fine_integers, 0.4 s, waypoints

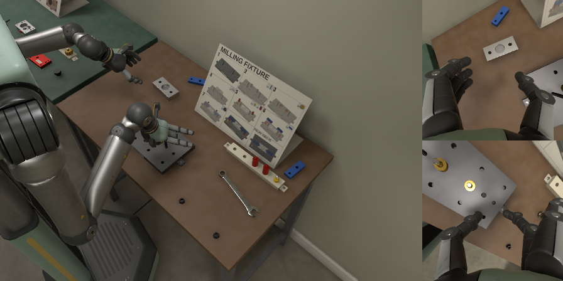R 420 -95 116, 32 11 -94, 78 -60 19, 37, tips 0 -28 145, 23 99 132, 0 27 147, -23 99 132. L 487 253 151, 61 0 -79, -27 -94 -21, 80, tips 0 52 145, 23 -46 147, 0 -45 147, -23 -46 147. Base. Camera 138 -819 1158, 33 49 -81, 83 -55 0
42030,-9493,11606,27159,13897,5215,3674,0,-2793,14516,2303,9937,13204,0,2651,14687,-2303,9946,13196,48672,25289,15085,-28281,4996,-9716,7956,0,5189,14522,2303,-4622,14686,0,-4538,14702,-2303,-4623,14685,0,0,0

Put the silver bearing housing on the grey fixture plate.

41292,-17960,14176,27862,8206,8926,3687,0,-2822,14473,2303,10318,12828,0,2694,14688,-2303,10324,12823,51933,23267,12805,-27768,10988,-7025,7457,0,4784,14505,2303,-4459,14685,0,-4409,14702,-2303,-4459,14685,6,-6,-2
